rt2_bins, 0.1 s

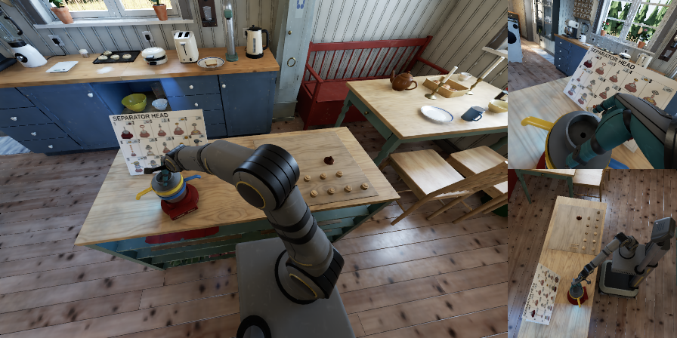R 441 432 200, -12 45 -88, 96 27 0, 54, tips 13 -6 105, 12 85 105, 5 37 62. Base. Head -8 52. Camera 14 149 724, 61 -9 -79, -15 -99 0

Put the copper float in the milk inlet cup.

0 130 111 128 126 128 125 84 128 128 128 128 128 128 128 128 128 128 128 128 128 128
